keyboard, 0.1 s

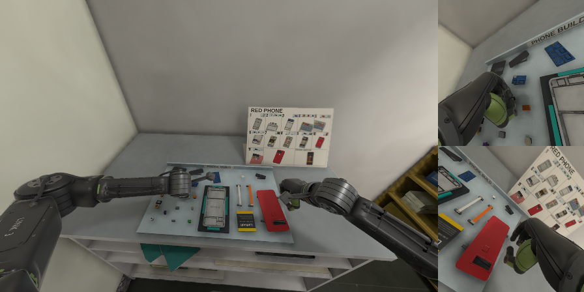R 242 488 300, -1 100 1, -7 -1 100, 5, tips 17 33 106, 18 61 108, 6 44 75, -10 40 66, -21 39 60. L -140 548 377, -1 100 0, 36 1 -93, 0, tips 17 -35 106, 19 -54 108, 6 -44 68, -10 -41 61, -21 -40 55. Base. Camera 559, 0 61 79, 100 0 0

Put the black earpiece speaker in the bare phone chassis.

L> d2 r4 e1
